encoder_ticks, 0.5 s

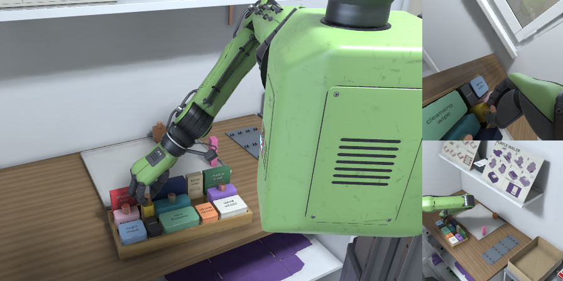R joints -51 89 125 -21 45, 353 -334 95, 22 -22 -95, 74 67 1, 11, tips 15 33 124, 23 60 125, 6 59 125, -10 43 56. Torso joints 760. Base. Camera 185 410 662, 2 -88 -48, -100 -4 2
1469,3060,3466,1805,2563,11,15,33,124,23,60,125,6,59,125,-10,43,56,760,0,0,2048

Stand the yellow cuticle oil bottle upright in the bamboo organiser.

1469,3064,3468,1803,2568,0,16,47,120,22,53,123,6,52,122,-10,42,56,743,0,0,2048
